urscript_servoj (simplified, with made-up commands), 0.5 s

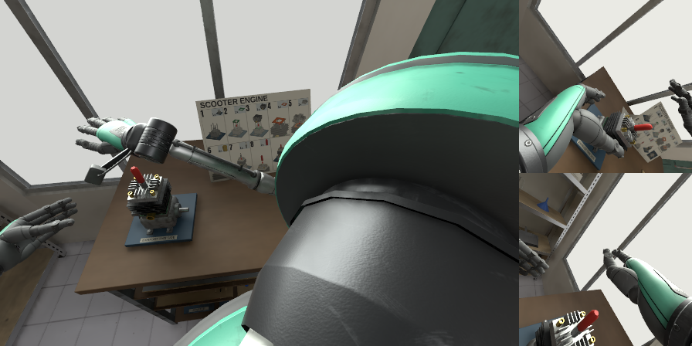R joints 15 28 -19 118 3 -61 31, 550 -176 284, 49 3 -87, 87 3 49, 31, tips 57 99 77, 31 140 101, 3 150 105, -17 135 107, -39 108 98. L joints 33 12 -25 64 90 -53 28, 564 -22 216, -23 -97 -12, -92 17 35, 96, tips 15 12 123, 21 -106 124, 4 -106 125, -13 -107 122, -28 -104 102. Torso joints 445. Base. Head -54 48. Camera 47 -64 644, 39 -55 -74, -81 -58 0
right: servoj([0.2675, 0.4835, -0.3403, 2.0601, 0.0582, -1.0617, 0.5459])
right: rq_move(172)
right: set_thumb([0.057, 0.099, 0.077])
right: set_index([0.031, 0.140, 0.101])
right: set_middle([0.003, 0.150, 0.105])
right: set_ring([-0.017, 0.135, 0.107])
right: set_little([-0.039, 0.108, 0.098])
left: servoj([0.5722, 0.2075, -0.4368, 1.1223, 1.5624, -0.9281, 0.4901])
left: rq_move(0)
left: set_thumb([0.015, 0.012, 0.123])
left: set_index([0.021, -0.106, 0.124])
left: set_middle([0.004, -0.106, 0.125])
left: set_ring([-0.013, -0.107, 0.122])
left: set_little([-0.028, -0.104, 0.102])
set_torso([0.445])
set_base([0.000, 0.000, 0.0000])
set_head([-0.9481, 0.8297])

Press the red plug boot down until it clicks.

right: servoj([0.2186, 0.4739, -0.3486, 2.0201, 0.0144, -0.9837, 0.5622])
right: rq_move(173)
right: set_thumb([0.053, 0.104, 0.075])
right: set_index([0.028, 0.144, 0.096])
right: set_middle([0.003, 0.153, 0.101])
right: set_ring([-0.017, 0.145, 0.097])
right: set_little([-0.040, 0.123, 0.085])
set_base([0.000, 0.000, 0.0005])
